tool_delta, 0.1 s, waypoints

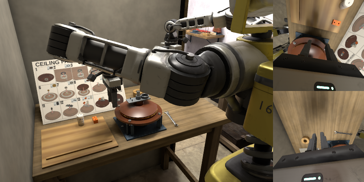R 173 344 1039, 0 100 1, 56 1 -83, 14. L -107 413 773, 1 100 0, -40 0 92, 46. Base. Camera 542, 0 42 91, 100 1 0

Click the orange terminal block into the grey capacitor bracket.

R500500500500500501500 L572565571499501498500 B500500500
